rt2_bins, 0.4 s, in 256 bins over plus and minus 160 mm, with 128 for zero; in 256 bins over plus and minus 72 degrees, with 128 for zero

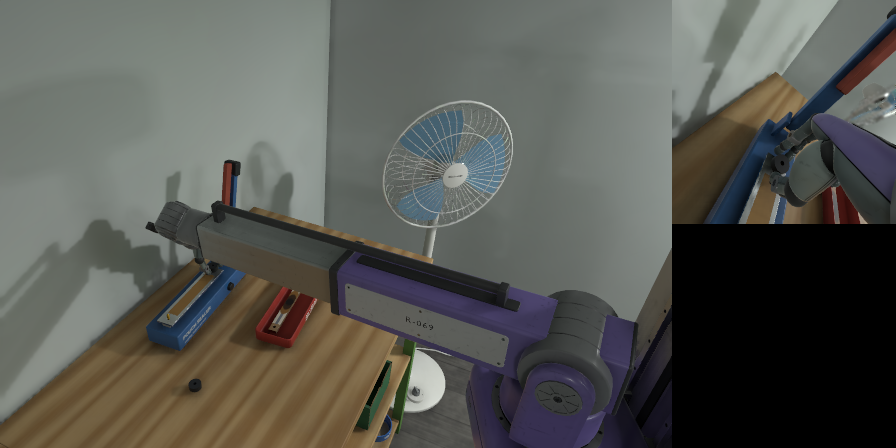R 717 -453 81, 0 0 -100, -38 -93 0, 23, tips 14 28 121, 25 66 123, 6 66 122, -8 28 65, -17 31 56. Base. Camera 385 493 860, 3 -83 -56, -100 -6 4

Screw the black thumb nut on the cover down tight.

0 128 129 128 128 128 206 177 129 129 129 127 128 128 128 128 129 127 129 132 127 129 134 128 128 128
